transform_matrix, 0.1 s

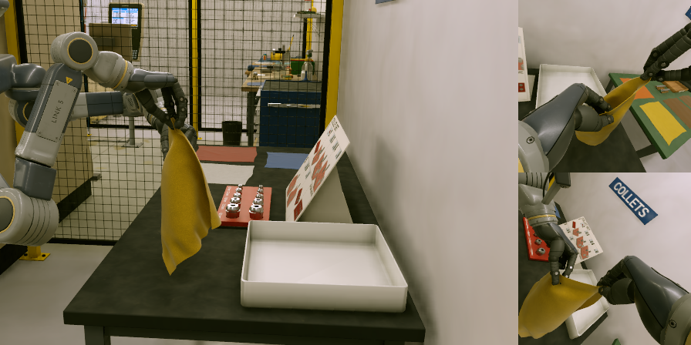R 541 -132 352, 42 15 -90, 62 67 40, 0, tips 15 45 123, 22 52 126, 5 47 126, -12 47 122, -28 49 110. L 519 -57 257, -8 -82 -57, -100 9 2, 0, tips 19 -40 125, 26 -53 127, 7 -50 126, -10 -41 62, -22 -40 56. Base. Camera 771 -1197 554, -5 96 -27, 100 6 2
right matrix: -0.664 0.618 0.420 0.541 0.723 0.674 0.151 -0.132 -0.189 0.404 -0.895 0.352; gripper: 0.000; thumb: 0.015 0.045 0.123; index: 0.022 0.052 0.126; middle: 0.005 0.047 0.126; ring: -0.012 0.047 0.122; little: -0.028 0.049 0.110
left matrix: -0.036 -0.996 -0.083 0.519 -0.566 0.089 -0.820 -0.057 0.824 0.018 -0.567 0.257; gripper: 0.000; thumb: 0.019 -0.040 0.125; index: 0.026 -0.053 0.127; middle: 0.007 -0.050 0.126; ring: -0.010 -0.041 0.062; little: -0.022 -0.040 0.056
base: 0.000 0.000 0.000

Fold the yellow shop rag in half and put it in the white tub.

right matrix: -0.624 0.647 0.438 0.541 0.753 0.647 0.116 -0.134 -0.209 0.402 -0.891 0.354; thumb: 0.021 0.079 0.103; index: 0.018 0.027 0.114; middle: 0.005 0.036 0.119
left matrix: -0.034 -0.997 -0.074 0.520 -0.590 0.080 -0.803 -0.051 0.807 0.016 -0.591 0.253; thumb: 0.015 -0.046 0.123; index: 0.023 -0.045 0.124; middle: 0.006 -0.047 0.124; little: -0.021 -0.040 0.056
